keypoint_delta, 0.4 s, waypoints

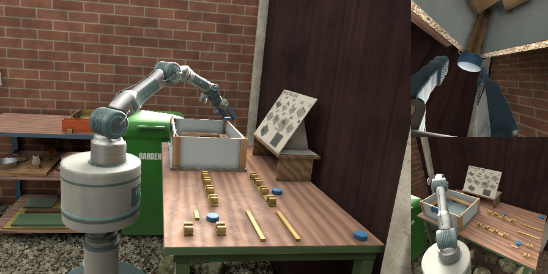R 151 358 2149, 44 69 57, -79 0 61, 61. Base. Camera 1312, 2 23 97, 100 -7 0

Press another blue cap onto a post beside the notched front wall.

R498480492
